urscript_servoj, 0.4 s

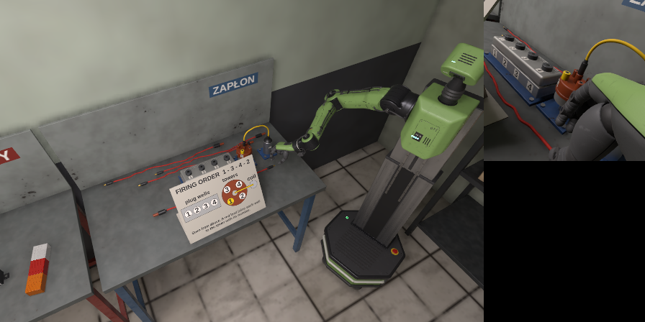R joints -23 58 110 -74 111, 392 -522 132, 30 -14 -94, 22 -95 21, 28, tips 15 25 125, 24 68 125, 6 68 125, -10 40 67. Torso joints 839. Base. Camera 1273 141 1348, -46 -48 -75, -72 70 -1
servoj([-0.3981, 1.0093, 1.9184, -1.2926, 1.9404])
rq_move(182)
set_thumb([0.015, 0.025, 0.125])
set_index([0.024, 0.068, 0.125])
set_middle([0.006, 0.068, 0.125])
set_ring([-0.010, 0.040, 0.067])
set_torso([0.839])
set_base([0.000, 0.000, 0.0000])

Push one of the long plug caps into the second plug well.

servoj([-0.2198, 0.8949, 1.6808, -1.4008, 1.8619])
set_thumb([0.015, 0.025, 0.124])
set_ring([-0.010, 0.040, 0.066])
set_base([0.000, 0.000, 0.0003])
